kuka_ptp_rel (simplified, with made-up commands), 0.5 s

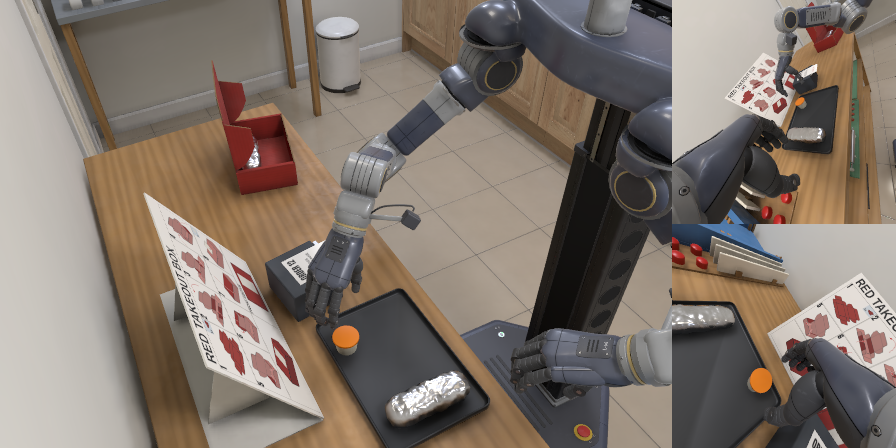R joints 11 51 -53 91 33 -83 16, 527 26 110, 2 0 -100, 81 58 1, 74, tips 15 2 124, 21 91 126, 4 91 125, -13 91 122, -28 93 108. L joints 100 60 -60 108 105 -92 -45, 353 345 192, 13 -16 -98, -62 76 -20, 50, tips 15 -15 125, 21 -79 125, 4 -80 125, -12 -80 122, -27 -82 109. Torso joints 586. Base. Camera 768 651 916, -27 -69 -67, -91 41 -6

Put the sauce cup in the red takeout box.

R: PTP_REL {A1 -2.89, A2 2.65, A3 -0.40, A4 -4.29, A5 1.97, A6 1.42, A7 0.24}
R: GRIP(74.4)
L: PTP_REL {A1 -0.03, A2 0.06, A3 0.05, A4 -0.01, A5 0.05, A6 -0.01, A7 0.05}
L: GRIP(49.9)
